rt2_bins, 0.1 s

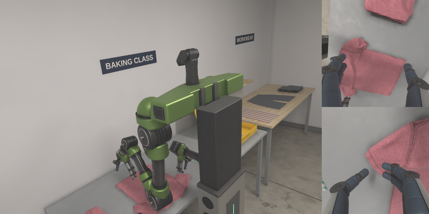R 361 -233 56, 0 0 -100, -12 99 0, 30, tips 0 -24 146, 12 23 147, -12 23 146. L 444 206 242, 0 5 -100, 98 19 1, 126, tips 0 75 146, 12 -74 146, -12 -74 146. Base. Camera -598 764 1040, 71 -62 -32, -68 -72 -10

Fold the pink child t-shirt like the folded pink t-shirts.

0 127 128 123 128 128 128 194 128 128 128 128 128 128 128 128 128 128 128 128 128 128 128 0 128 128 128 128 128 128 128 128 128 128 128 128
